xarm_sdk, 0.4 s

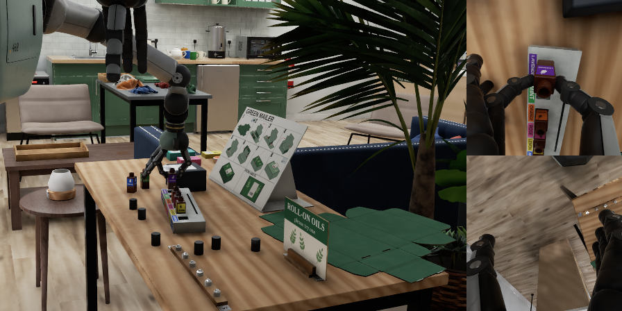R 366 -302 499, 0 0 -100, 0 100 0, 126, tips 0 -75 145, 23 74 147, 0 74 147, -23 74 147. L 394 616 94, -5 13 -99, 98 17 -3, 20, tips 0 20 145, 23 -81 144, 0 -18 146, -23 -89 140. Base. Camera 487 -1164 566, 5 97 -22, 100 -5 3
right.set_servo_cartesian([365.9, -302.4, 498.7, -179.9, -0.1, 180.0])
right.set_gripper_position(850)
right.move_thumb(0.0, -75.3, 145.1)
right.move_index(23.0, 73.7, 146.7)
right.move_middle(0.0, 73.7, 146.7)
right.move_ring(-23.0, 73.7, 146.7)
left.set_servo_cartesian([394.3, 616.0, 93.9, -178.2, -7.9, 99.6])
left.set_gripper_position(138)
left.move_thumb(0.0, 20.2, 144.8)
left.move_index(23.0, -80.6, 144.2)
left.move_middle(0.0, -17.9, 146.3)
left.move_ring(-23.0, -89.0, 140.0)
base.move(0.0, 0.0, 0.0)

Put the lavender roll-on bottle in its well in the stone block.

right.set_servo_cartesian([365.6, -302.5, 498.7, -180.0, -0.1, 180.0])
right.move_index(23.0, 73.6, 146.8)
right.move_middle(0.0, 73.6, 146.8)
right.move_ring(-23.0, 73.6, 146.8)
left.set_servo_cartesian([396.0, 611.1, 86.0, -178.6, -8.0, 99.7])
left.set_gripper_position(40)
left.move_thumb(0.0, 7.9, 140.7)
left.move_index(23.0, -80.3, 144.4)
left.move_middle(0.0, 0.5, 138.7)
left.move_ring(-23.0, -90.0, 139.4)
base.move(0.1, 0.1, 0.0)
